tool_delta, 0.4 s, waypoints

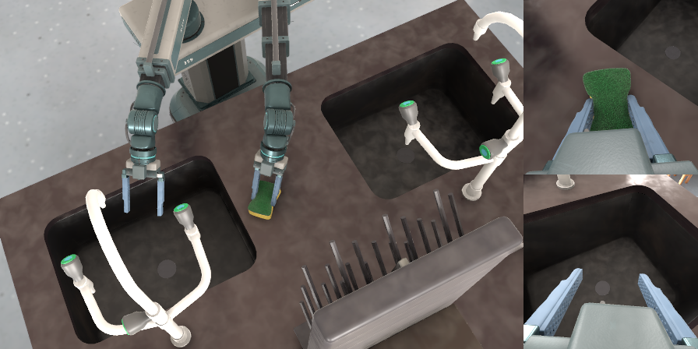R -383 1380 565, -9 68 -72, -99 0 12, 80. L -60 1416 606, -19 83 -52, -94 1 35, 45. Camera 1438, -4 90 43, 100 5 0

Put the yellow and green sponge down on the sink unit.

R500500500500500500500 L505508475497518501499
